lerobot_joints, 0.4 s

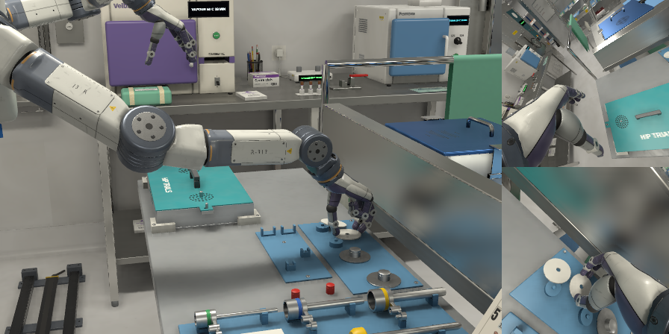R joints 50 34 -29 42 46 -49 -4, 718 -462 24, 0 0 -100, 100 -9 0, 39, tips 15 20 124, 24 72 125, 6 76 125, -10 41 59, -21 40 53. L joints 98 27 -80 112 65 -96 82, 521 31 343, 0 0 -100, -100 0 0, 96, tips 15 12 123, 21 -106 124, 4 -106 125, -13 -107 122, -28 -104 102. Torso joints 781. Base. Camera -30 -1433 526, 45 85 -29, 88 -47 -1
{"right_j1.pos": 49.6, "right_j2.pos": 33.8, "right_j3.pos": -28.8, "right_j4.pos": 41.7, "right_j5.pos": 46.0, "right_j6.pos": -48.9, "right_j7.pos": -4.5, "right_grip.pos": 41, "right_thumb_x.pos": 14.9, "right_thumb_y.pos": 19.6, "right_thumb_z.pos": 124.4, "right_index_x.pos": 23.9, "right_index_y.pos": 71.9, "right_index_z.pos": 124.7, "right_middle_x.pos": 6.1, "right_middle_y.pos": 75.7, "right_middle_z.pos": 125.0, "right_ring_x.pos": -9.6, "right_ring_y.pos": 40.6, "right_ring_z.pos": 58.6, "right_little_x.pos": -21.4, "right_little_y.pos": 40.5, "right_little_z.pos": 53.1, "left_j1.pos": 98.0, "left_j2.pos": 26.5, "left_j3.pos": -79.7, "left_j4.pos": 111.8, "left_j5.pos": 64.7, "left_j6.pos": -96.2, "left_j7.pos": 81.6, "left_grip.pos": 100, "left_thumb_x.pos": 15.1, "left_thumb_y.pos": 12.0, "left_thumb_z.pos": 123.1, "left_index_x.pos": 21.1, "left_index_y.pos": -105.6, "left_index_z.pos": 124.2, "left_middle_x.pos": 4.0, "left_middle_y.pos": -106.2, "left_middle_z.pos": 125.3, "left_ring_x.pos": -12.5, "left_ring_y.pos": -106.9, "left_ring_z.pos": 121.5, "left_little_x.pos": -28.1, "left_little_y.pos": -104.4, "left_little_z.pos": 102.2, "t1.pos": 781.0, "forward.pos": 0.0, "left.pos": 0.0, "turn_left.pos": 0.0}

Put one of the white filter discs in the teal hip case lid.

{"right_j1.pos": 46.6, "right_j2.pos": 38.3, "right_j3.pos": -28.8, "right_j4.pos": 56.1, "right_j5.pos": 44.0, "right_j6.pos": -56.3, "right_j7.pos": 4.1, "right_grip.pos": 25, "right_thumb_x.pos": 15.8, "right_thumb_y.pos": 23.8, "right_thumb_z.pos": 123.4, "right_index_x.pos": 23.8, "right_index_y.pos": 71.7, "right_index_z.pos": 124.5, "right_middle_x.pos": 6.0, "right_middle_y.pos": 71.9, "right_middle_z.pos": 124.2, "right_ring_x.pos": -10.1, "right_ring_y.pos": 41.1, "right_ring_z.pos": 58.1, "right_little_x.pos": -21.3, "right_little_y.pos": 41.0, "right_little_z.pos": 52.6, "left_j1.pos": 98.0, "left_j2.pos": 26.5, "left_j3.pos": -79.7, "left_j4.pos": 112.0, "left_j5.pos": 64.8, "left_j6.pos": -96.3, "left_j7.pos": 81.8, "left_grip.pos": 100, "left_thumb_x.pos": 15.0, "left_thumb_y.pos": 12.0, "left_thumb_z.pos": 123.1, "left_index_x.pos": 21.1, "left_index_y.pos": -105.6, "left_index_z.pos": 124.2, "left_middle_x.pos": 4.0, "left_middle_y.pos": -106.2, "left_middle_z.pos": 125.3, "left_ring_x.pos": -12.6, "left_ring_y.pos": -106.9, "left_ring_z.pos": 121.5, "left_little_x.pos": -28.2, "left_little_y.pos": -104.4, "left_little_z.pos": 102.2, "t1.pos": 781.3, "forward.pos": 0.0, "left.pos": 0.0, "turn_left.pos": 0.0}
